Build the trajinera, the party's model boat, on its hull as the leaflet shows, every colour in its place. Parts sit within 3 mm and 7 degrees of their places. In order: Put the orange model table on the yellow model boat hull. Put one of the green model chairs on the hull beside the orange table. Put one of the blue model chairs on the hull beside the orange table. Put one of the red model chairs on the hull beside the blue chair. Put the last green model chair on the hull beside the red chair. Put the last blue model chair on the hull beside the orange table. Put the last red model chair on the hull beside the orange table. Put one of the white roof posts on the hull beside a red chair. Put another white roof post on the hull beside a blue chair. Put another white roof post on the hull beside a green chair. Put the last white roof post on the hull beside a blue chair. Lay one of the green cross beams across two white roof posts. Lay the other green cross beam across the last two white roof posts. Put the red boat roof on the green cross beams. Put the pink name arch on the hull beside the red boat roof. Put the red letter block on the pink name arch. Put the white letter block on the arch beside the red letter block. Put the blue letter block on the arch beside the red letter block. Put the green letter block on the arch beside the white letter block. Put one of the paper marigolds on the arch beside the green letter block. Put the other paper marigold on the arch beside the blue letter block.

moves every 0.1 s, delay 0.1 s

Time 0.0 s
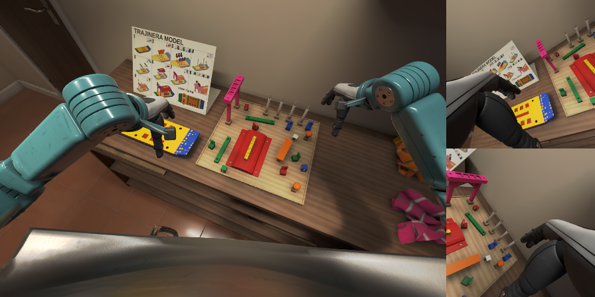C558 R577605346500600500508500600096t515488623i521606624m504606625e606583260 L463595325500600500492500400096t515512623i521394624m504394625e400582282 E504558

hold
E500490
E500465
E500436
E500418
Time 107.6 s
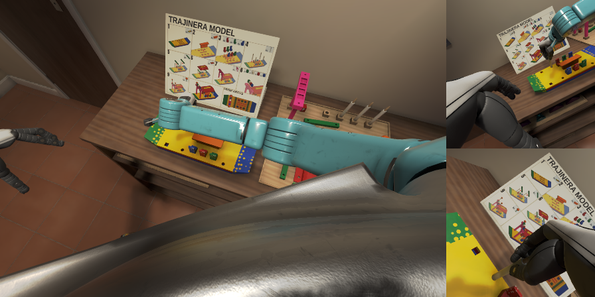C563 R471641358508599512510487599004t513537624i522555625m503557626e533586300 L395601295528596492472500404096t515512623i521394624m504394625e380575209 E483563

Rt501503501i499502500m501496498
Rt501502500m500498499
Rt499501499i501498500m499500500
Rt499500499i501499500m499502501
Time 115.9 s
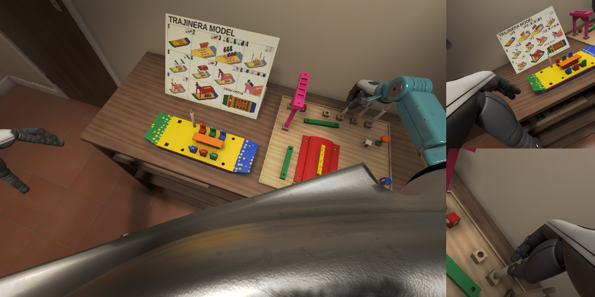C563 R619642370501600504509496600004t516537625i521556625m504555626e606583274 L395601295528596492472500404096t515512623i521394624m504394625e380575208 E483563

R499468499
R496457498
R490452495
R481452490
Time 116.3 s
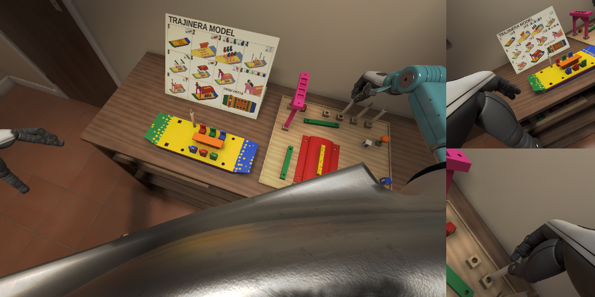C563 R618630369501600504509496600003t516538625i522555625m504556626e610580272 L395601295528596492472500404096t515512623i521394624m504394625e380575208 E483563

R471460484
R462471478
R455484475499501501500
R451495474
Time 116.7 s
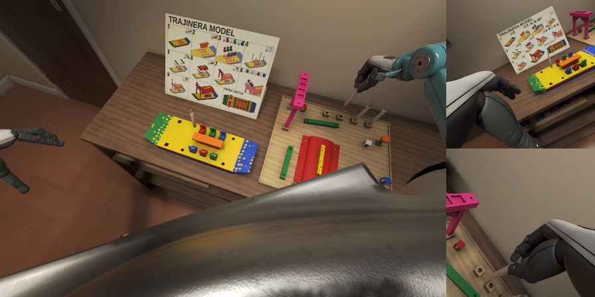C563 R607613363501600504509496600003t516538625i522555625m504556626e613578266 L395601295528596492472500404096t515512623i521394624m504394625e380575208 E483563

R450501475
R449503476
R448502479
R447502481
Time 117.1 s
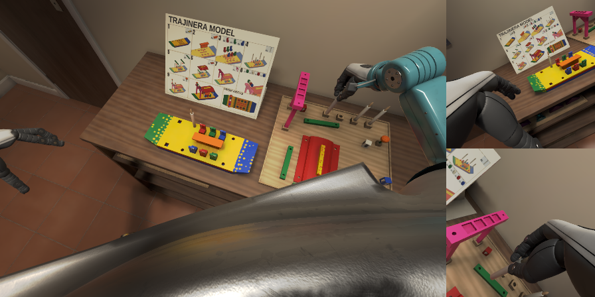C563 R586612353501600504510496599003t516538625i522555625m504556626e609584261 L395601295528596492472500404096t515512623i521394624m504394625e380575208 E483563

R446502483
R446502485500500500500
R445502487
R445503490
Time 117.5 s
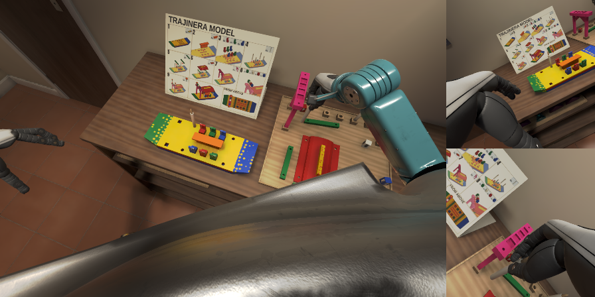C563 R563613346501600504510496599003t516538625i522555625m504556626e601591264 L395601295528596492472500404096t515512623i521394624m504394625e380575208 E483563

R444503493
R444502495
R444502497
R444502500
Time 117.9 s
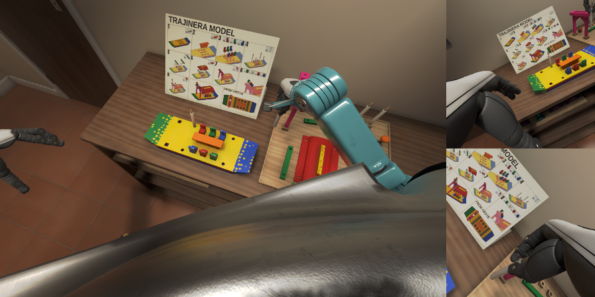C563 R540614343501600504510496599003t516538625i522555625m504556626e585598271 L395601295528596492472500404096t515512623i521394624m504394625e380575208 E483563

R446507502500500501500
R449514503
R459525502
R472535502500500500500
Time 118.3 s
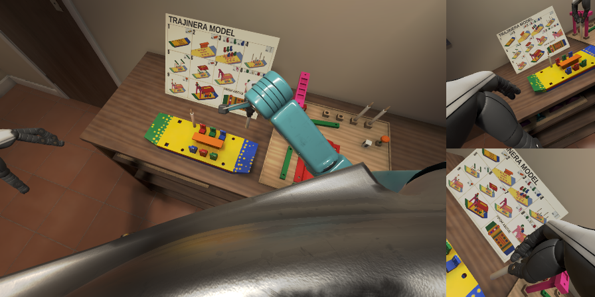C563 R517617343500600504511496599003t516538625i522555625m504556626e567602277 L395601295528596492472500404096t515512623i521394624m504394625e380575208 E483563

R485540501
R494536500
R498524499
R500511500
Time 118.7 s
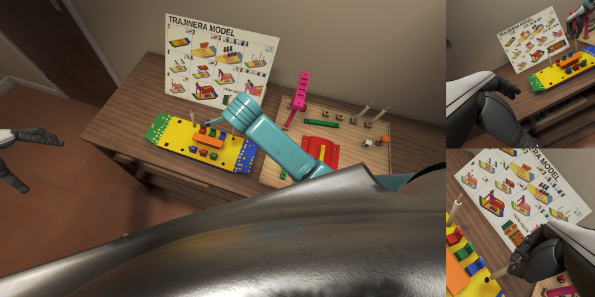C563 R509632344501600503511497599003t516538625i522555625m504556626e562604274 L395601295528596492472500404096t515512623i521394624m504394625e380575208 E483563

hold
R501500500
hold
hold
hold
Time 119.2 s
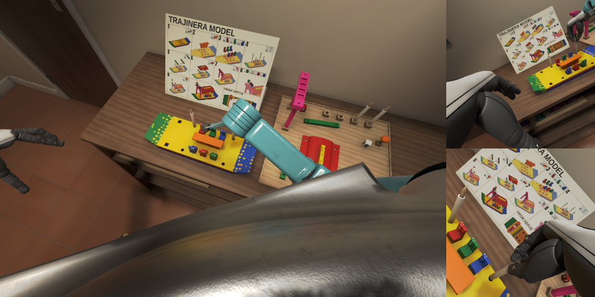C563 R509635344500600504511496599003t516538625i522555625m504556626e563604273 L395601295528596492472500404096t515512623i521394624m504394625e380575208 E483563

R499501500501500499500e501499503
R499502499501500498500
R499503499501500498500
R499504499
